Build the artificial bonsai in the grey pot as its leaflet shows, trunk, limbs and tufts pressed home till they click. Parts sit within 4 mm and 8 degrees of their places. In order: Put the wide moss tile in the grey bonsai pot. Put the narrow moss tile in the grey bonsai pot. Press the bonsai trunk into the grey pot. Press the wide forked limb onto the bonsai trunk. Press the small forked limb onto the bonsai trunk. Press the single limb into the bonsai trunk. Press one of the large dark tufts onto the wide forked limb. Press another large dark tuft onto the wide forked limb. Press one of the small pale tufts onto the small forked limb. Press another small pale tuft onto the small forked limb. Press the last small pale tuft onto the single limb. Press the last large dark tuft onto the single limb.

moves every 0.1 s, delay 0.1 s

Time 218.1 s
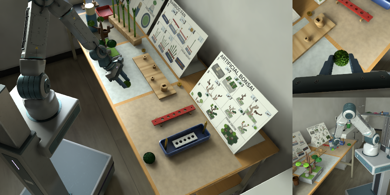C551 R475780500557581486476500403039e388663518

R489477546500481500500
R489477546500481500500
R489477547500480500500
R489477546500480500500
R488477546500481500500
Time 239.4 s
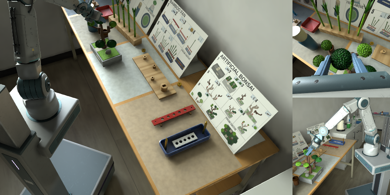C551 R436745590533576555586500449056e379647498

hold
hold
R499494498
R497485495
R494478489
R490476483500500501517
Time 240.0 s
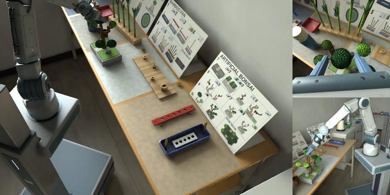C551 R436743589533576555586500449068e378646496

R486477476
R482480468
R481484466
R483489469
R486492474
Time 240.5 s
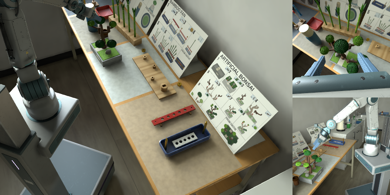C551 R428731576532576556586501449085e371639479

R487494477499500499500
R488495480
R489496482
R491496484
R491496484
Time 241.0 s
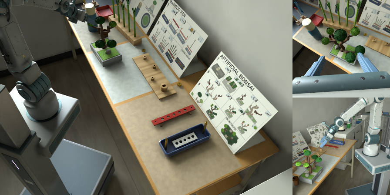C551 R421728565533577555586500449085e367636466

R494496489
R497498495
hold
hold
hold
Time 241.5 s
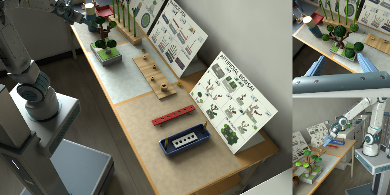C551 R419727560533577555586500449085e364636461

hold
R500500500
hold
hold
hold
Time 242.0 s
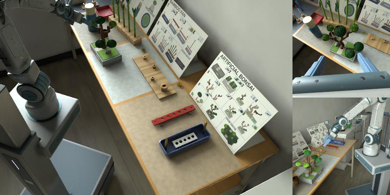C551 R418727560533577555586500449085e364636461

hold
hold
hold
hold
hold
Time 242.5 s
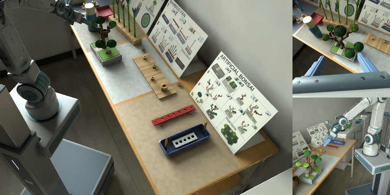C551 R418727560533577555586500449085e364636461

done
